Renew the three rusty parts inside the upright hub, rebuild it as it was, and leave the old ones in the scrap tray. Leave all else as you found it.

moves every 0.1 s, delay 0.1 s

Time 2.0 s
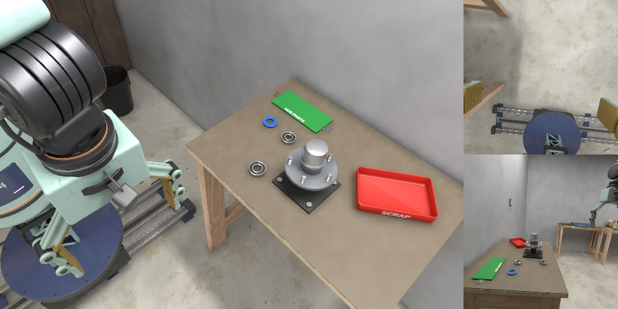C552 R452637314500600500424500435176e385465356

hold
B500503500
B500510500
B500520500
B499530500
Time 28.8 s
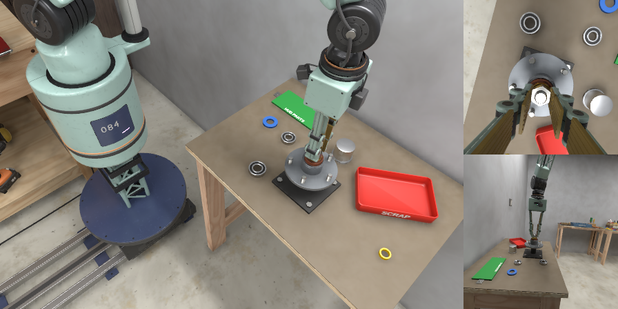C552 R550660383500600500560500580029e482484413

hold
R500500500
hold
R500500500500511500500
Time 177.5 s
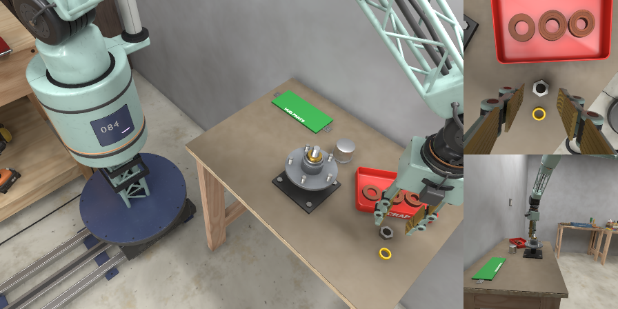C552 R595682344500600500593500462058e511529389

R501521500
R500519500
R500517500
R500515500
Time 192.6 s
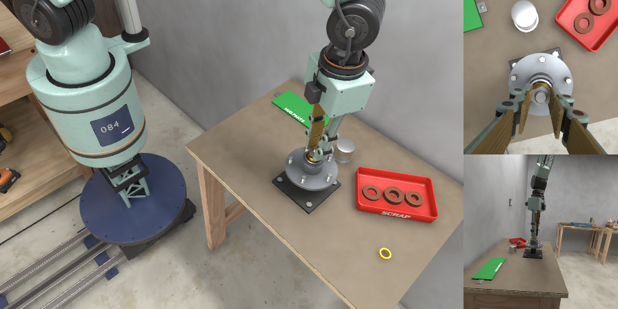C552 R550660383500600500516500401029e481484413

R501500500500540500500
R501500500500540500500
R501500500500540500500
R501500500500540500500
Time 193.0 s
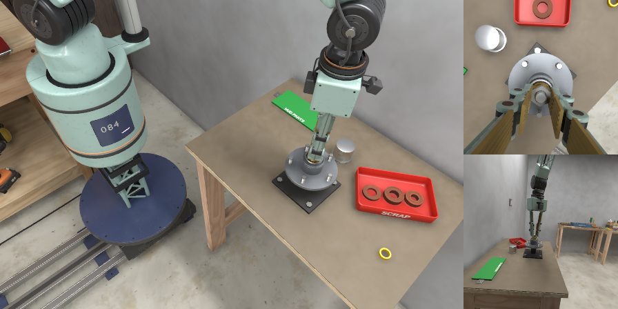C552 R550660383500600500456500410029e481484413

R501500500500541500500
R501500500500540500500
R500500500500540500500
R500500500500540500500
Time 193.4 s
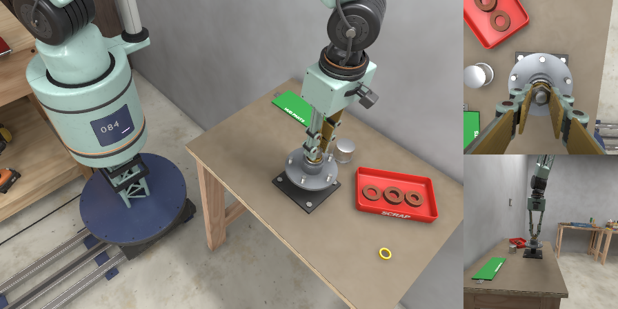C552 R550660383500600500412500453029e481484413

R500500500500540500500
R500500500500540500500
R500500500500541500500
R500500500500541500500
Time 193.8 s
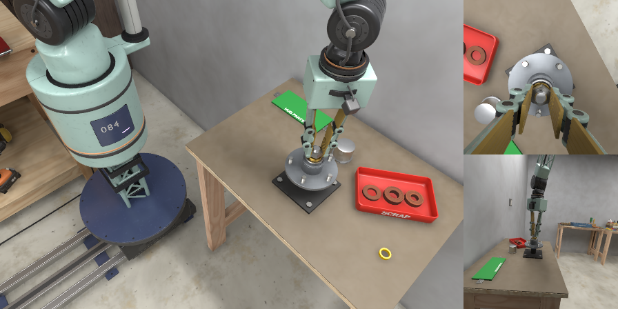C552 R550660383500600500401500512029e481484413

R500500500500540500500
R500500500500540500500
R500500500500540500500
R500500500500540500500
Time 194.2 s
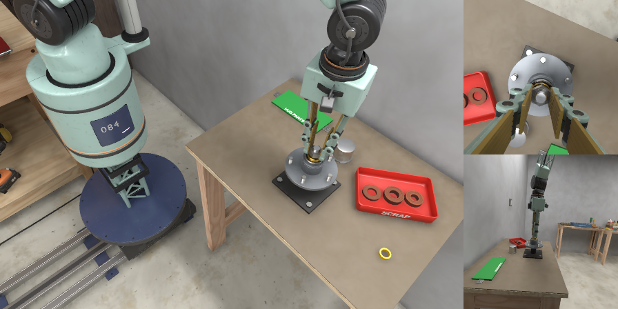C552 R550660383500600500427500568029e481484413

R500500500500540500500
R500500500500540500500
R500500500500541500500
R500500500500541500500
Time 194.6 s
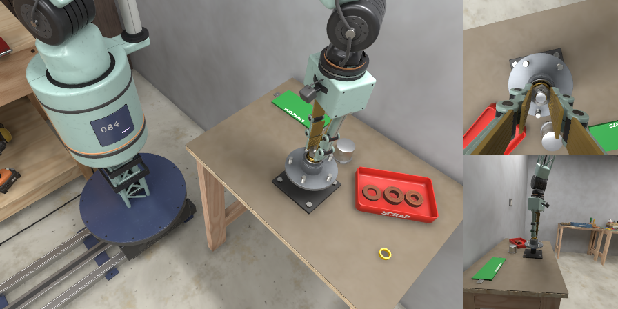C552 R550660383500600500480500598029e481484413

R500500500500532500500
R500500500500516500500
hold
hold
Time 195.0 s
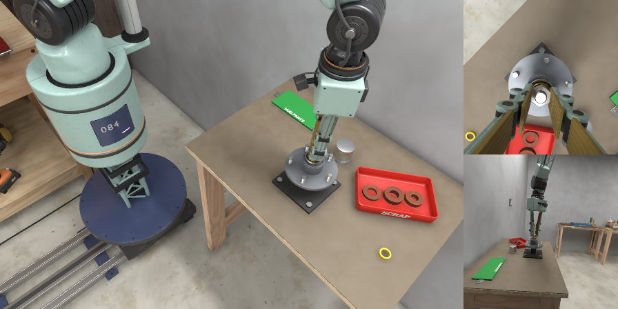C552 R550660383500600500517500598029e481484413

R500500500500500500512
hold
hold
hold
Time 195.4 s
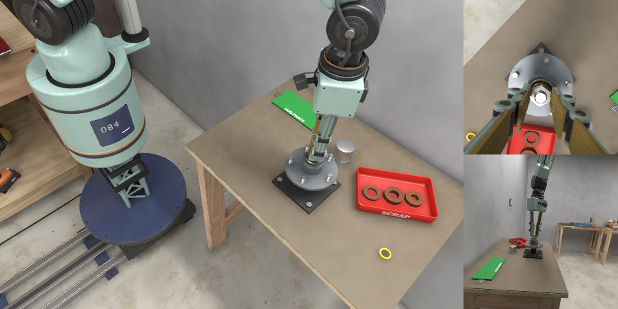C552 R550660383500600500517500598041e481484413

R500500500500498500500
R500500500500484500500
R500500500500468500500
R500500500500461500500
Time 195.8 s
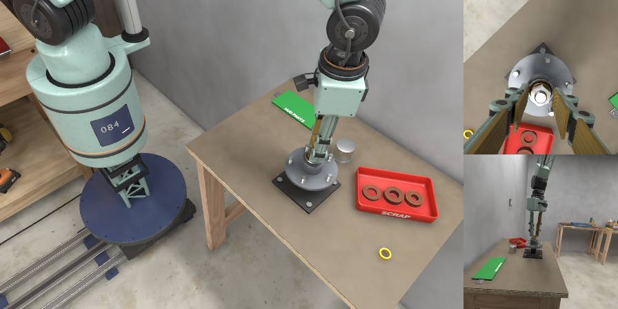C552 R550660383500600500500500600041e481484413

R500500500500460500500
R500500500500460500500
R500500500500460500500
R500500500500460500500
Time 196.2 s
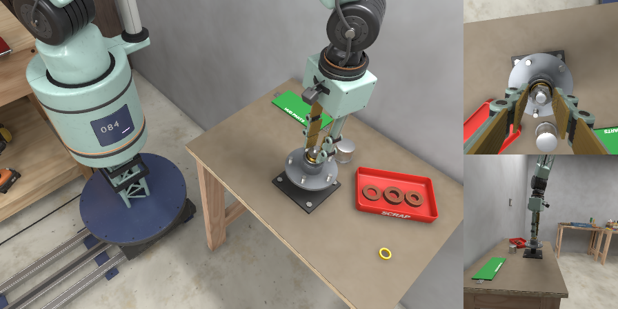C552 R550660383500600500443500582041e481484413

R500500500500459500500
R500500500500460500500
R500500500500460500500
R500500500500460500500
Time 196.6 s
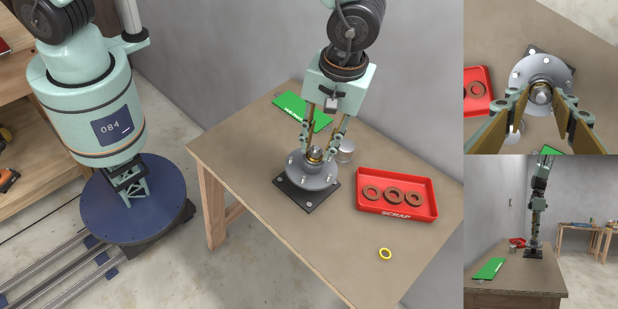C552 R550660383500600500406500533041e481484413

R500500500500460500500
R500500500500460500500
R500500500500460500500
R500500500500460500500
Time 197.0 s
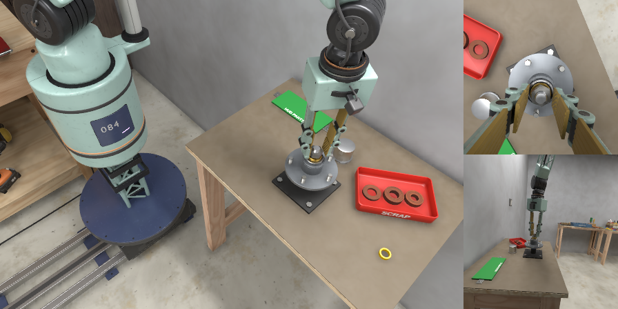C552 R550660383500600500404500472041e481484413

R500500500500460500500
R500500500500459500500
R500500500500460500500
R500500500500460500500
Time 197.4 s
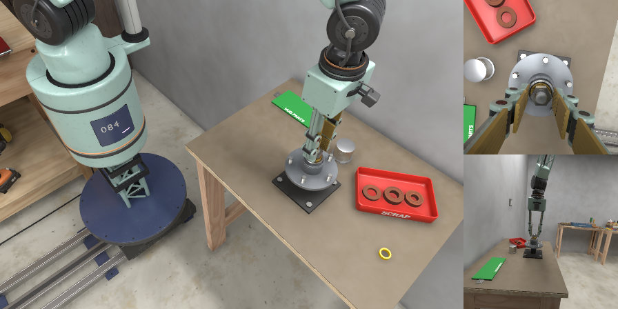C552 R550660383500600500438500421041e481484413

R500500500500460500500
R500500500500460500500
R500500500500460500500
R500500500500460500500
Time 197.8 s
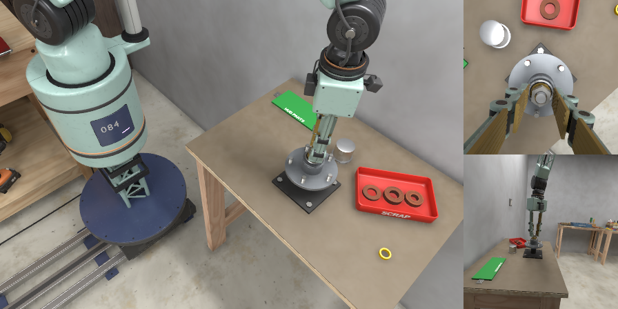C552 R550660383500600500495500400041e482484413

R500500500500460500500
R500500500500460500500
R500500500500459500500
R500500500500459500500
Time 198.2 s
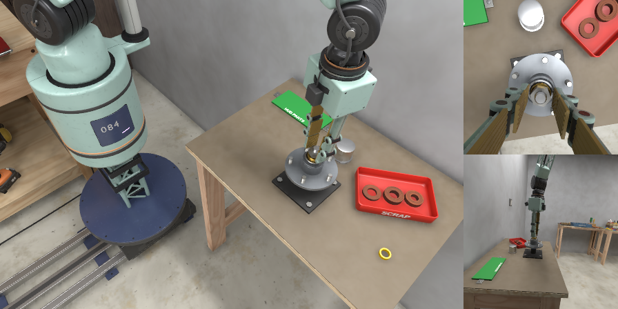C552 R550660383500600500554500416041e482484413

R500500500500460500500
R500500500500460500500
R500500500500460500500
R500500500500460500500
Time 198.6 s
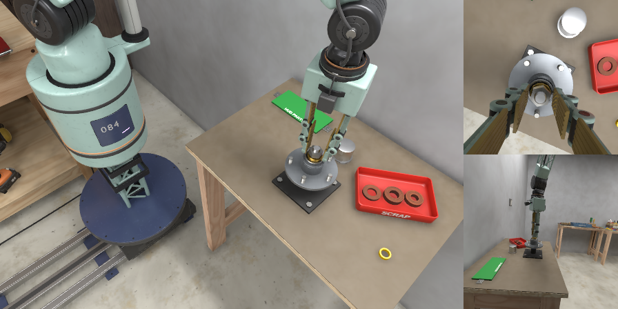C552 R550660383500600500593500463041e482484413

R500500500500460500500
R500500500500460500500
R500500500500464500500
R500500500500479500500
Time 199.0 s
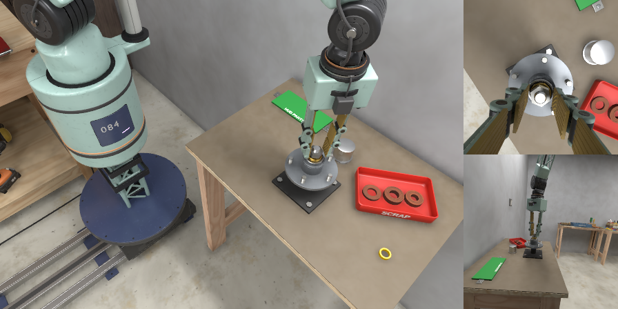C552 R550660383500600500597500523041e482484413

hold
hold
R499500500500500500460
hold
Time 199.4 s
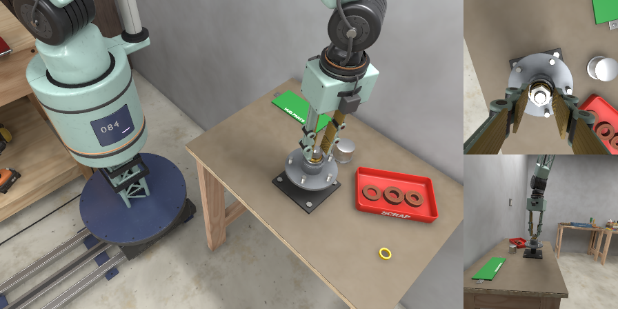C552 R550660383500600500594500534041e482484413

hold
hold
hold
hold
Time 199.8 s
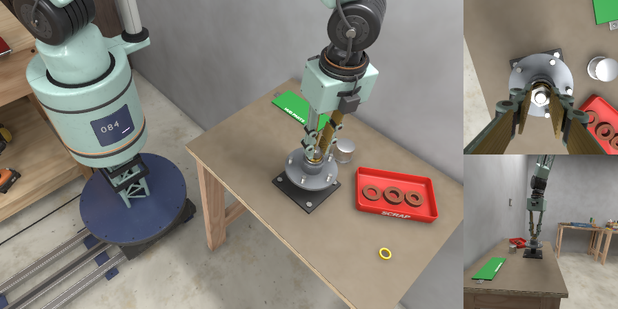C552 R550660383500600500594500535029e482484413

R500500500500504500500
R500500500500519500500
R500500500500534500500
R500500500500539500500
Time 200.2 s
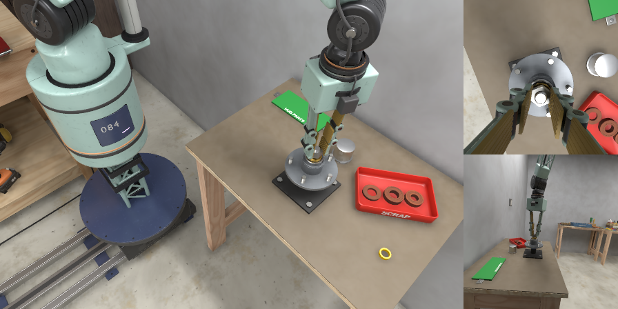C552 R550660383500600500599500515029e482484413

R500500500500540500500
R500500500500541500500
R500500500500540500500
R500500500500540500500
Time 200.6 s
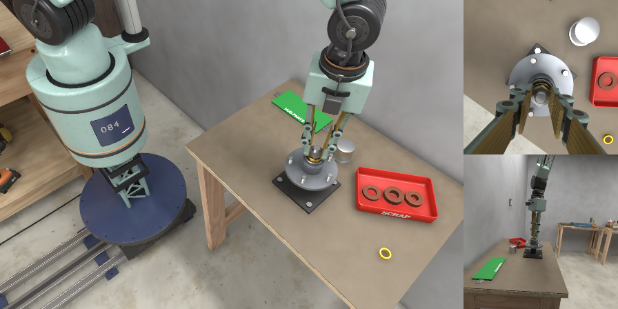C552 R550660383500600500589500455029e482484413

R500500500500541500500
R500500500500541500500
R500500500500540500500
R500500500500540500500
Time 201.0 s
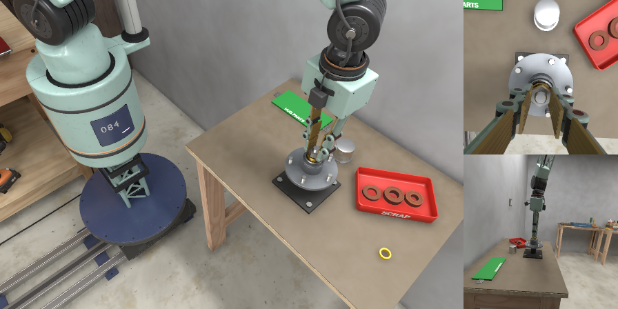C552 R550660383500600500546500411029e482484413

R500500500500540500500
R500500500500540500500
R500500500500540500500
R500500500500541500500
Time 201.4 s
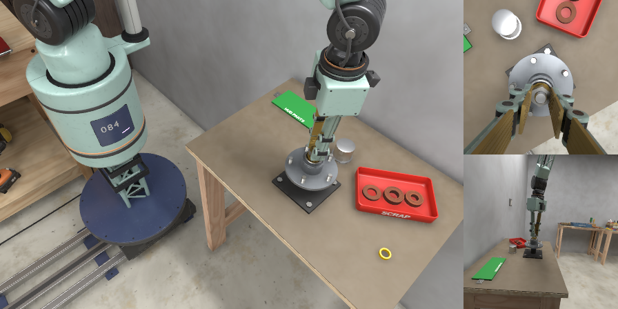C552 R550660383500600500487500401029e481484413

R500500500500541500500
R500500500500540500500
R500500500500540500500
R500500500500540500500
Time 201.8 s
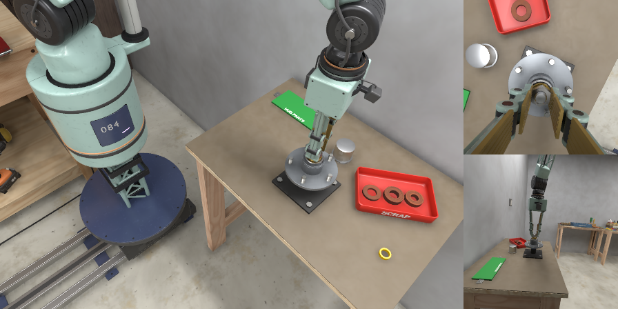C552 R550660383500600500432500427029e481484413

R500500500500540500500
R500500500500540500500
R500500500500540500500
R500500500500540500500
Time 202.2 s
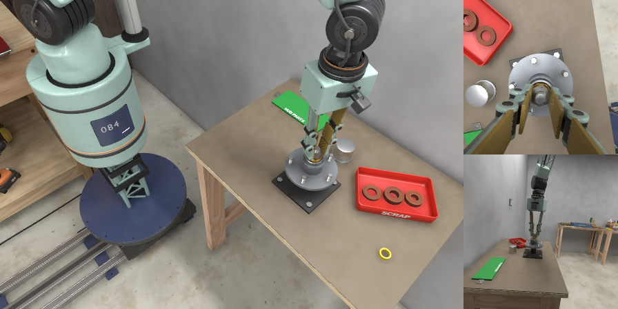C552 R550660383500600500402500480029e481484413

R500500500500541500500
R500500500500541500500
R500500500500540500500
R500500500500540500500
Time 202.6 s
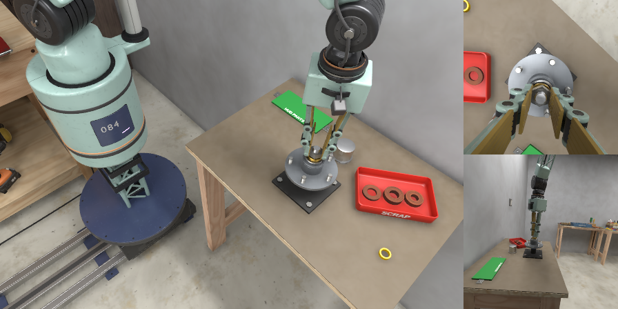C552 R550660383500600500409500541029e481484413

R500500500500540500500
R500500500500540500500
R501500500500541500500
R501500500500541500500
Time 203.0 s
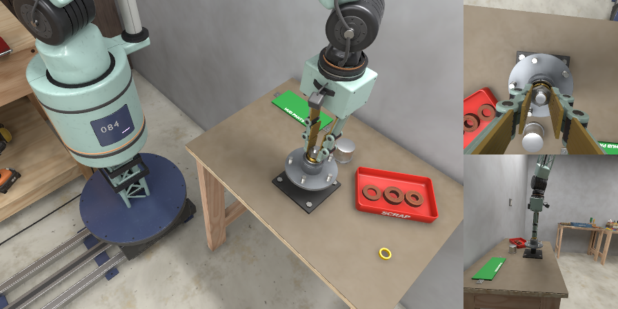C552 R550660383500600500449500586029e482484413

R500500500500540500500
R500500500500540500500
R500500500500534500500
R501500500500518500500
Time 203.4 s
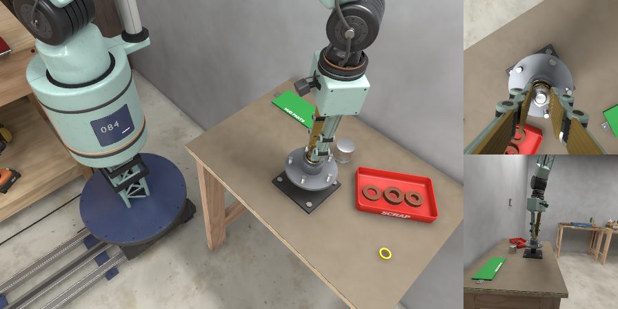C552 R550660383500600500508500600029e482484413

hold
hold
R500500500500500500512
hold
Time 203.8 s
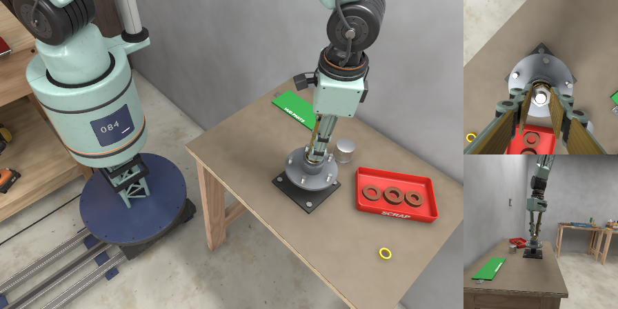C552 R550660383500600500518500598029e482484413

hold
hold
R500500500500498500500
R500500500500486500500
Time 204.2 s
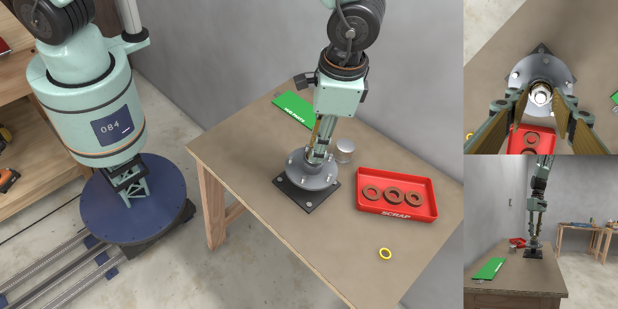C552 R550660383500600500517500599041e482484413

R500500500500470500500
R500500500500461500500
R500500500500459500500
R500500500500460500500
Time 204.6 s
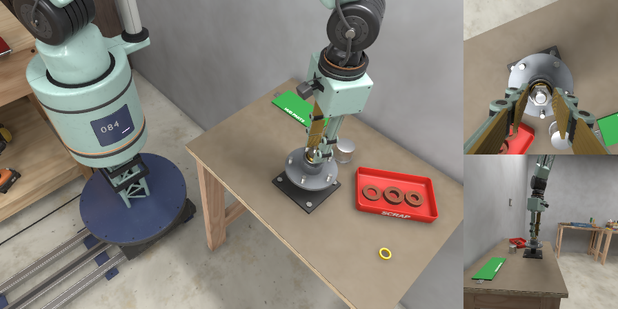C552 R550660383500600500464500593041e482484413

R500500500500460500500
R500500500500459500500
R500500500500460500500
R500500500500460500500
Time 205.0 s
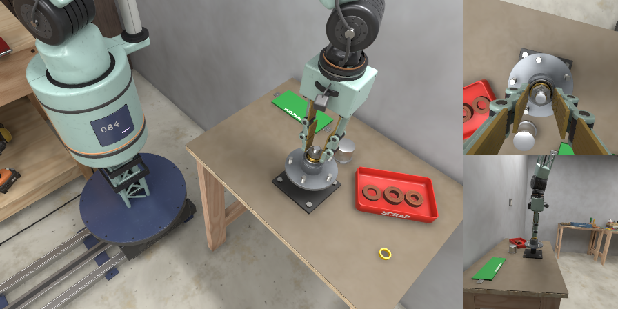C552 R550660383500600500417500555041e482484413

R500500500500460500500
R500500500500460500500
R500500500500460500500
R500500500500460501500
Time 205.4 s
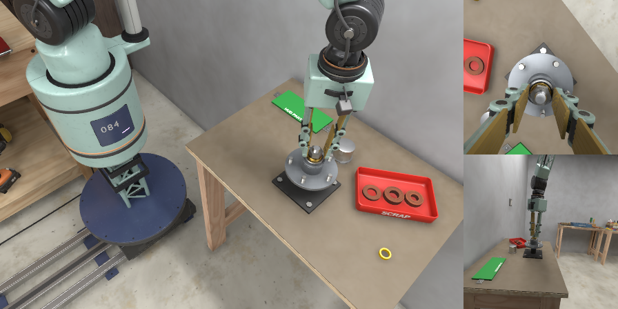C552 R550660383500600500400500497041e481484413

R500500500500460501500
R501500500500460500500
R500500500500460500500
R500500500500460500500
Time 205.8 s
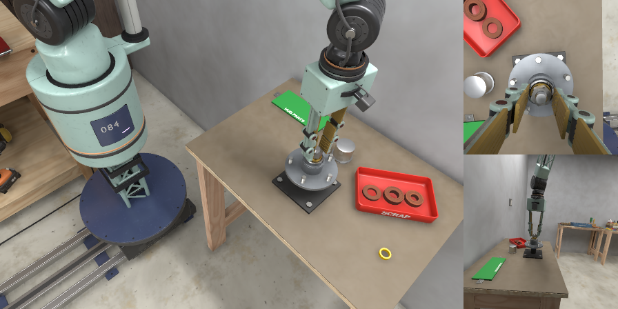C552 R550660383500600500420500439041e482484413

R500500500500460500500
R500500500500460500500
R500500500500459500500
R500500500500459500500
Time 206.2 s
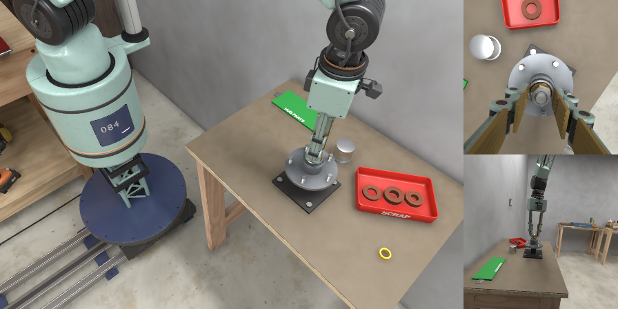C552 R550660383500600500471500404041e482484413

R500500500500460500500
R500500500500460500500
R500500500500460500500
R500500500500460500500
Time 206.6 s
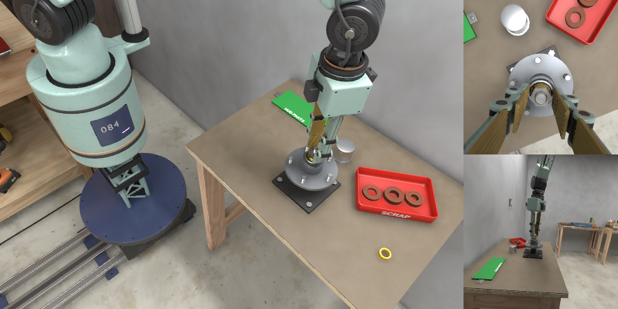C552 R550660383500600500532500405041e482484413

R500500500500460500500
R500500500500460500500
R500500500500460500500
R500500500500460500500
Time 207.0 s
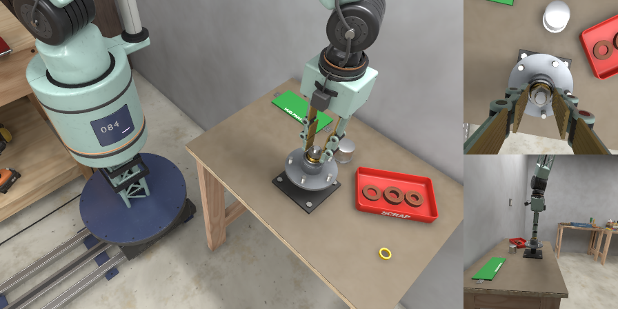C552 R550660383500600500581500441041e482484413

R500500500500460500500
R499500500500460500500
R499500500500460500500
R500500500500460500500
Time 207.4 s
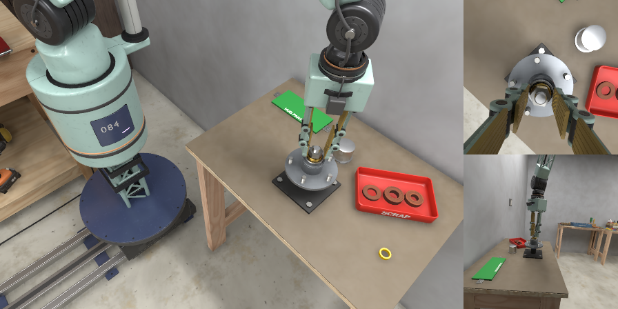C552 R550660383500600500600500499041e482484413

R500500500500462500500
R500500500500477500500
R500500500500493500500
R500500500500499500500
